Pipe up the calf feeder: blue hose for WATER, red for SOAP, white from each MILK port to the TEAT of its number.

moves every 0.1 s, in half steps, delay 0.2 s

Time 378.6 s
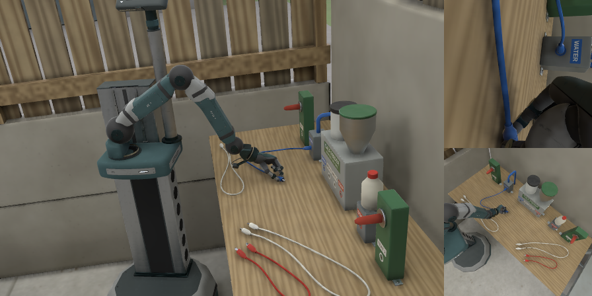C524 R535732674548571448574500567002t515535624i516560625m507544567e446616681

R497444499
R497444499
R500450500
R500470500
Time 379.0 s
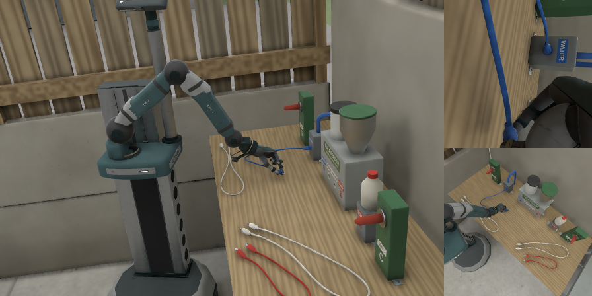C524 R535722674548571448574500567002t515535624i516560625m507544564e440608681

hold
hold
hold
R500498500
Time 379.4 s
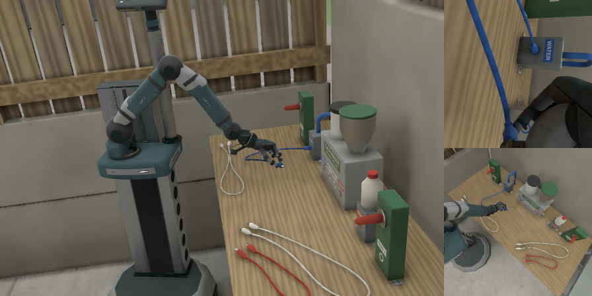C524 R535717674548571448574500567002t515535624i516560625m507544563e438606681

hold
R504500500493494504500
R509500500486488507500
R513500500479484508500
R516500501476480510500
R516500501475478512500
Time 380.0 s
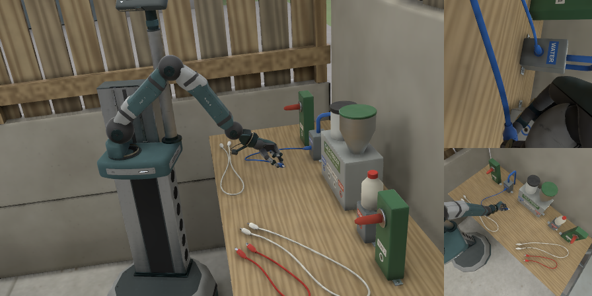C524 R537717674549567444569510572002t515535624i516560625m507544563e438607681

R516500501473478513500
R516500501475476512500
R516500501475476512500
R516500501475476512500
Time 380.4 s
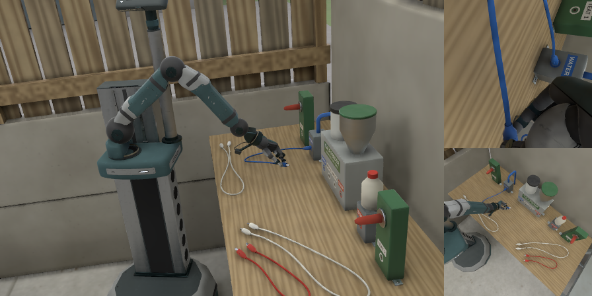C524 R540716674553561440554530579002t515535624i516561625m507544563e440608682

R518498500477476511500
R518498500477474511500
R515500499478474513500
R515500499478474513500
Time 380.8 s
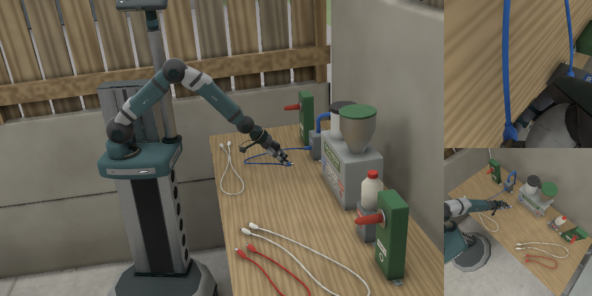C524 R544716674558555440538547580002t515536624i516561625m507544563e442611682

R517500498478474513500
R517498498478472511500
R517500498479472512500
R519500497479474512500
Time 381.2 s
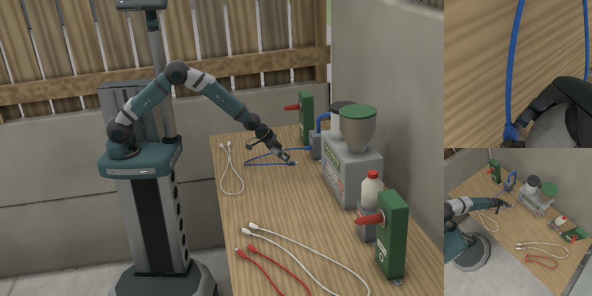C524 R548716674566550444514565575002t515536624i516561625m507544563e444613683

R523502497481474512500
R533510499485476510500
R543516501488482508500
R546522502493490504500
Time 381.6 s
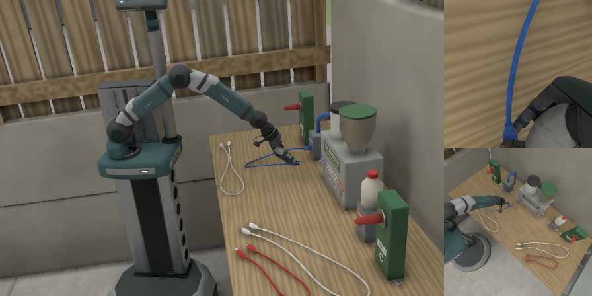C524 R553716674571549450496574567002t515536623i516561625m507544563e448619683

R542522504
R526514503
hold
hold
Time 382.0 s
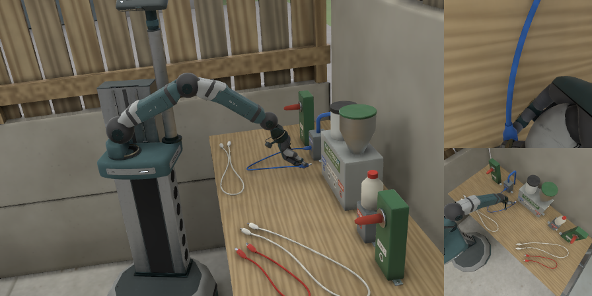C524 R562721674573549452490577564002t515536623i516561625m507544563e453628683

hold
R517504485496496497500t504528488i506472487m499501499
R532508471494494496500t504530486i506470485
R535508476
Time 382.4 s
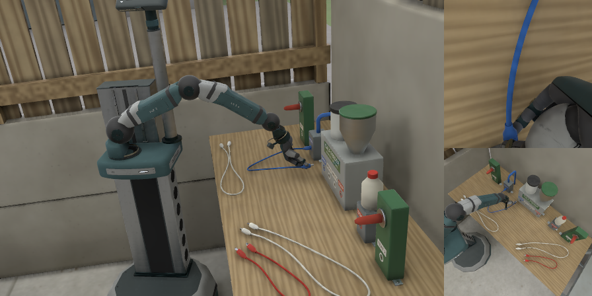C524 R563721674573549453490577563002t515536624i516561625m507544563e454629682

R531502491
R519498497499500498500
hold
R500500500
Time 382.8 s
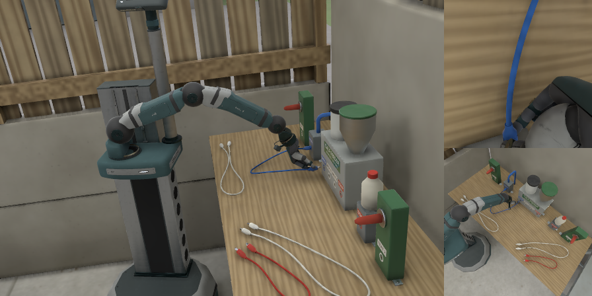C524 R570722670575546453490579561002t515536624i516560625m506545562e456636681

hold
hold
R504500498499500503500
R508500498501500506500
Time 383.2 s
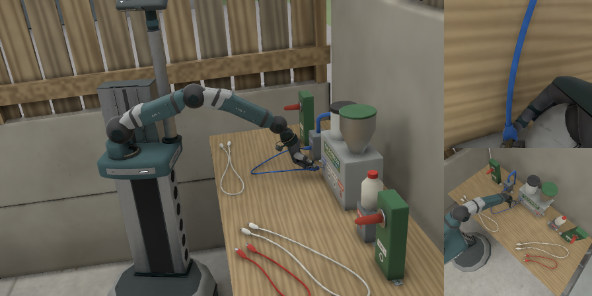C524 R571722670575546453490579561002t515536624i516560625m506545562e456637681

R509500500
R508500503
R507498501
R507498501
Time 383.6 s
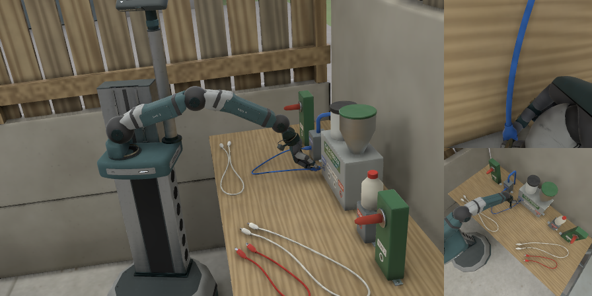C524 R572723670574548453488578561002t515536624i516560625m506545562e458640681

hold
hold
R506498499
hold
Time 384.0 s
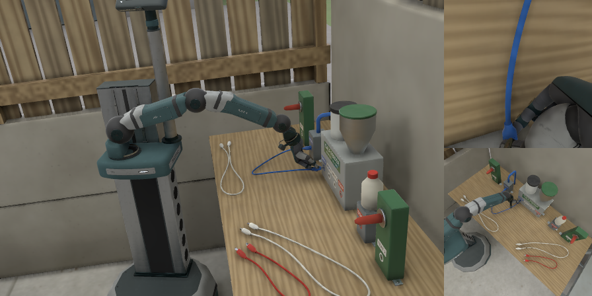C524 R573723670574549453488578561002t516536623i516560625m506545562e458641681

hold
R506496499
R506494499
R507492496
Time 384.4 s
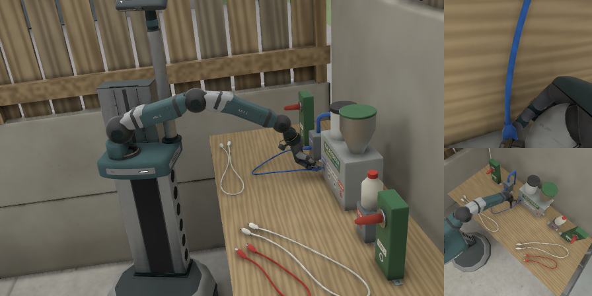C524 R573723670574549453487578561002t516536623i516561625m506545562e458641681

R507490496
R507494496
R507500496
R506506499
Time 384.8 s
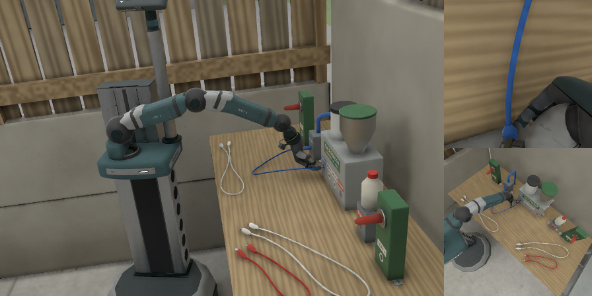C524 R573722670574549453487578561002t516536623i516561625m506545562e458641681

R507508501
R506508504
R506508504
R504502503
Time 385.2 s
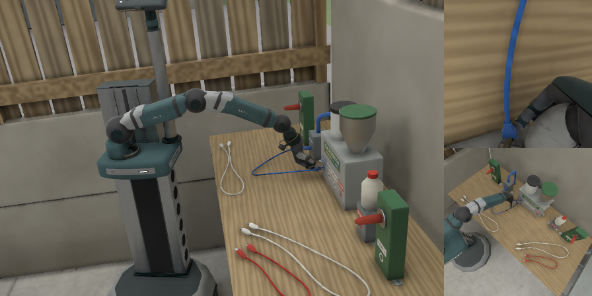C524 R573723670574548453488578561002t518536624i516560625m506545562e458642681

R504496503
R503490501
R501490497t500530486i506469485
hold
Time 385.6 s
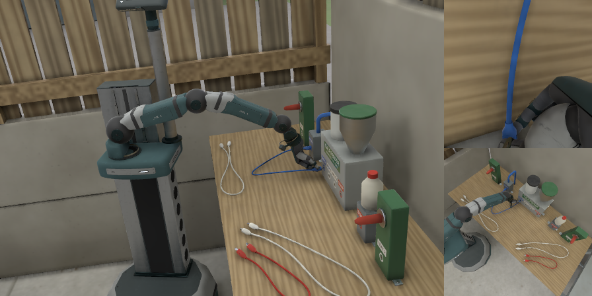C524 R573723671574549453488578561002t518536624i516561625m506545562e458642681

R503496496
R504498498
hold
R502498499
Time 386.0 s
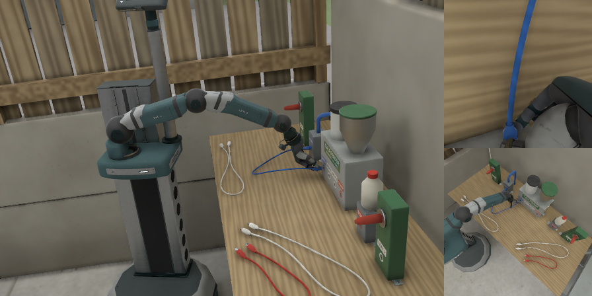C524 R573723670574549453487578561002t516536623i516561625m506545562e458642681

hold
hold
R504496500
R506496499
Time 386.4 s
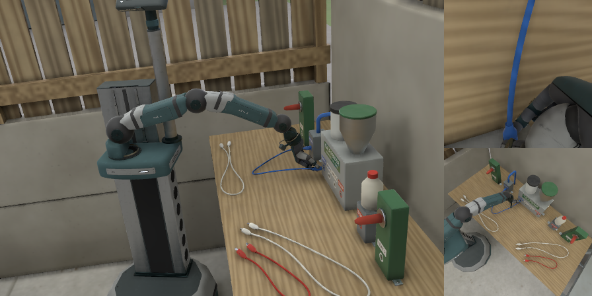C524 R573723670574549453488578561002t516536623i516561625m506545562e458642681

R509496500
R511494499
R513494498
R513494498
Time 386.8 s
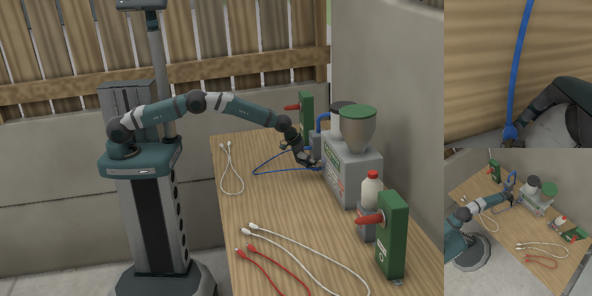C524 R574722670573549453487578561002t516536623i516561625m506545562e458643681

R513494498
hold
hold
R509496500t505533483i507465481
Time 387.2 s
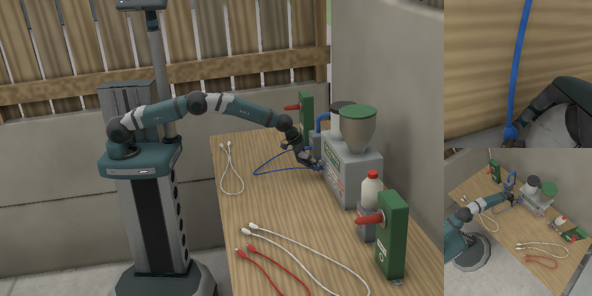C524 R575722670573549453487578561002t515536623i516561625m506545562e459644681

Rt505536480i507462478
R513496500t505537479i507462477
R516494501i508462477
R520494499
R522494500t505537479
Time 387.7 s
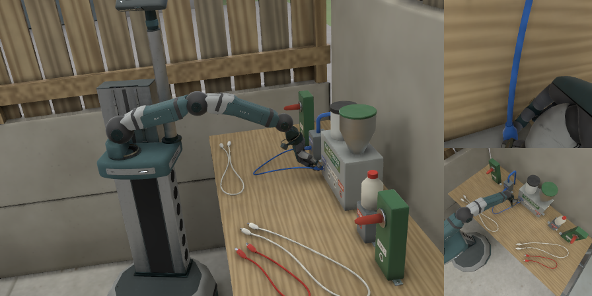C524 R575722670573549453487578561001t516537623i517561625m506545562e459646681

R524492499
R526492498
hold
R521494498
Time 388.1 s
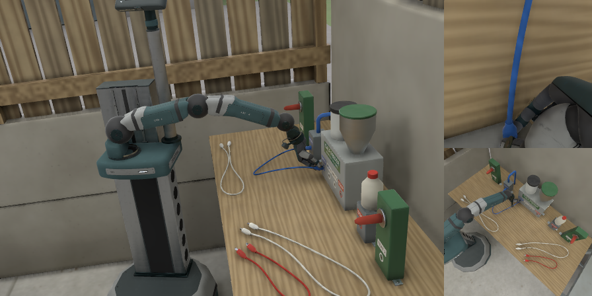C524 R576722671573550453487578561001t519538623i516562625m506545562e460649681

hold
hold
hold
R508494498
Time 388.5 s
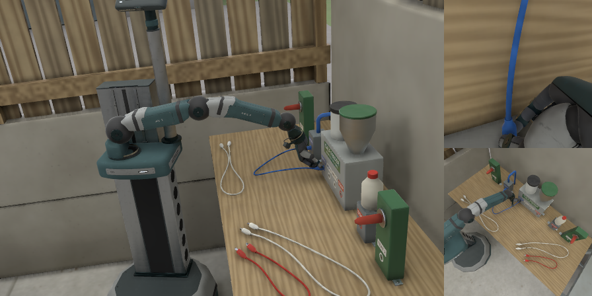C524 R577722671573550453486578561000t521539622i516562625m506545562e460650681

R504496498
R499498498
R495500498
R493500499
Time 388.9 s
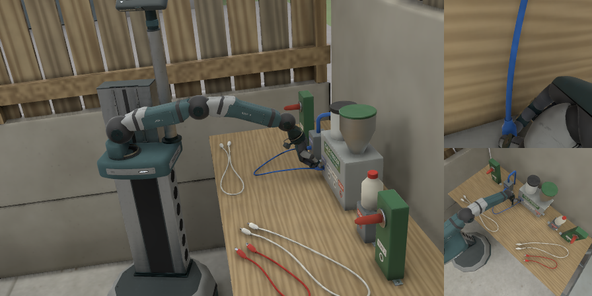C524 R577722670574549453487578561000t520538622i515562625m506545562e460648681

R492502497
hold
R493500499
R492500497t503536479
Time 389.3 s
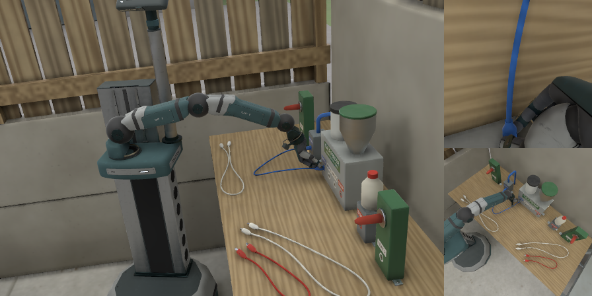C524 R577722670574548453488578561001t519538623i515562625m506545562e459646681

hold
hold
R497498499500500500500
hold
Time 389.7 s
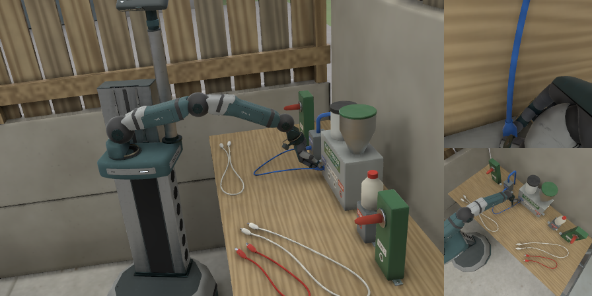C524 R577722670574548453488578561000t519538623i515562625m506545562e459646681

hold
R497498499
R498498501
hold
hold
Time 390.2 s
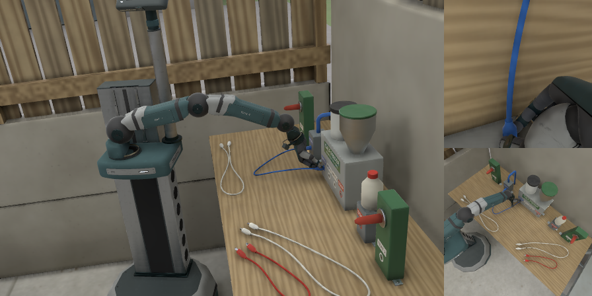C524 R577722670574548453488578561000t519538623i515562625m506545562e459647681

hold
Rt503535481i508463480
R496500497t501518493i503480493
R494500496t500499500i500501500
R492500497501502502500t500498500i500502500
Rt500496500i500504500
R496500497500500500500t500497500i500503500
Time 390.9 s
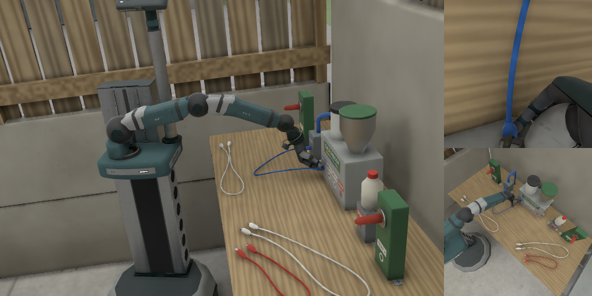C524 R576722670574548453488578561004t518536623i515565625m506545562e459646681

hold
Rt499495501i500499500m500499504
Rt498494501i500499500m500499506
R493496504m500499505
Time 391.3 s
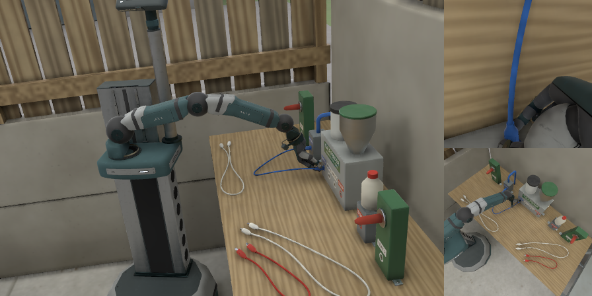C524 R576722670574548453488578561008t518533623i515567625m506545562e459645681

R482492509t498497501m500498505
R473484513500498500500t498498500m500498504
R464480518m500499504
R459478520500496500500
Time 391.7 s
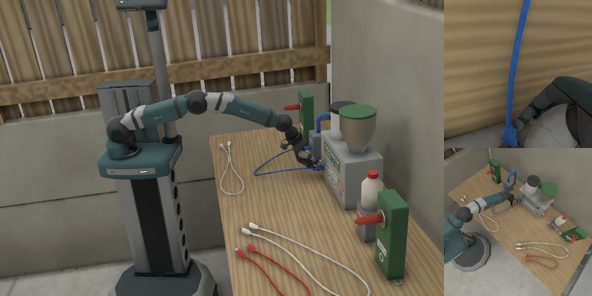C524 R573721671574548453488578561012t516528624i515567625m506542570e457639681

R457478521m500500502
R468484516m500501502
R486492507
hold
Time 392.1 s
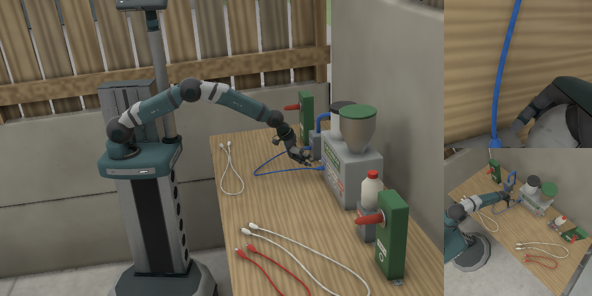C524 R565717675575548455487578561012t515527624i515567625m506542572e453627683

Rm500501501
Rm500501501
R488482499
R474454497500502500500
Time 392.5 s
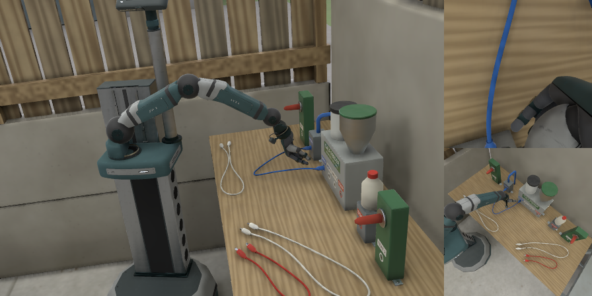C524 R564716676575548455487578561013t515527624i515567625m506543574e452627683

R463444498506510495500
R459458498513520489500
R461478497518526487500
R463490498520528486500
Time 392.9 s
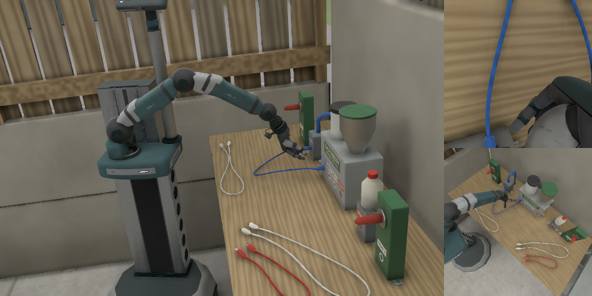C524 R557707675574547451495575565013t515527624i515567625m506543574e446616683

R466496499522528485500
R468498498522528485500
R468500498522528487500
R469500500522526487500
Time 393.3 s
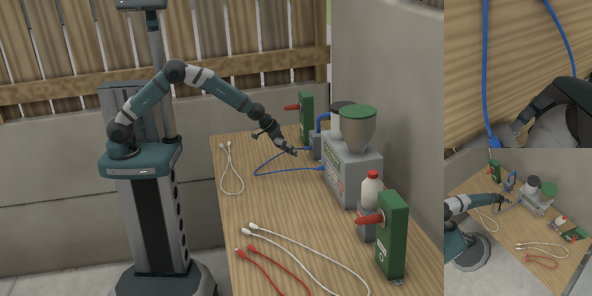C524 R550706675568547445515565574013t515527624i515567625m506543574e440608683

R469498500523524484500
R468498498523524484500
R468498498524524486500
R468498498526524485500
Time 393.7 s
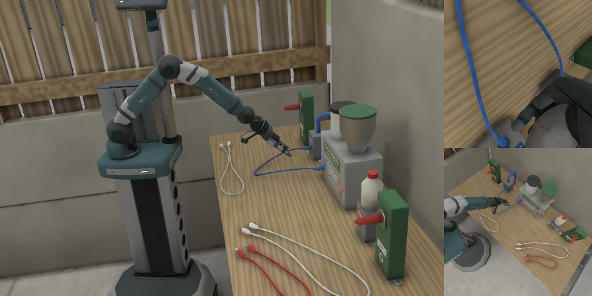C524 R542705674562551440539547580013t515527624i515567625m506543574e435604682

R470498497526524485500
R470498497526522485500
R468498498526522485500
R468498498526520485500
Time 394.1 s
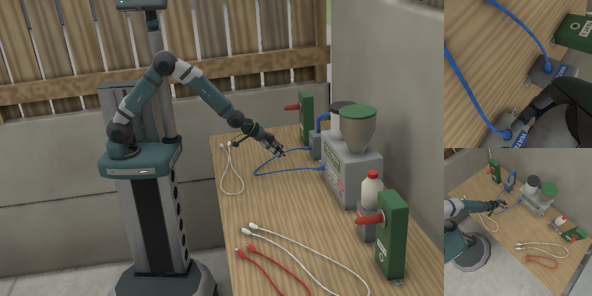C524 R536705674558555440555528579013t515527624i515567625m506543574e432600682

R470498497526520485500
R470500497526518485500
R472498498524516486500
R476498496522514489500
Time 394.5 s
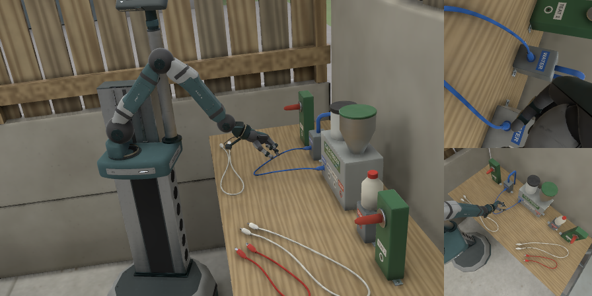C524 R528705673556561444570503572013t515527624i515567625m506543574e429598681

R485500496514508493500
hold
R500500500500500500500
R500500500
